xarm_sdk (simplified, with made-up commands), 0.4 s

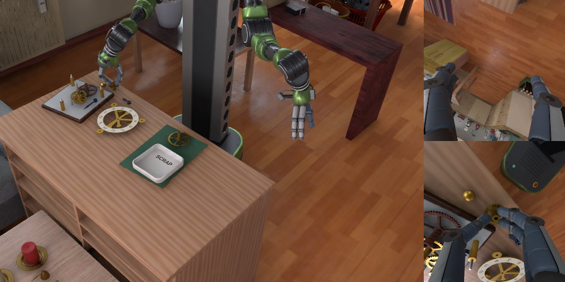R 393 -212 846, -4 4 -100, -62 78 6, 12, tips 0 -15 145, 12 14 146, -12 14 147. L 531 686 1057, 33 34 -88, -94 6 -33, 126, tips 0 75 145, 12 -74 147, -12 -74 147. Base. Camera 1766 919 2073, -68 -31 -67, -46 89 4
right.set_servo_cartesian([393.2, -212.2, 845.6, 176.7, -0.2, -141.5])
right.set_gripper_position(78)
right.move_thumb(0.0, -14.8, 145.0)
right.move_index(11.5, 13.8, 146.2)
right.move_middle(-11.5, 14.2, 146.8)
left.set_servo_cartesian([531.5, 686.1, 1057.1, -159.2, 20.1, -86.4])
left.set_gripper_position(850)
left.move_thumb(0.0, 75.2, 145.4)
left.move_index(11.5, -74.1, 146.5)
left.move_middle(-11.5, -74.1, 146.5)
base.move(0.0, 0.0, 0.0)

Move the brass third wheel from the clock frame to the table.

right.set_servo_cartesian([393.4, -212.1, 850.4, 176.7, -0.2, -141.5])
right.set_gripper_position(97)
right.move_thumb(0.0, -15.4, 145.0)
right.move_index(11.5, 14.5, 146.2)
right.move_middle(-11.5, 16.2, 146.7)
left.set_servo_cartesian([531.8, 686.1, 1057.0, -159.2, 20.0, -86.4])
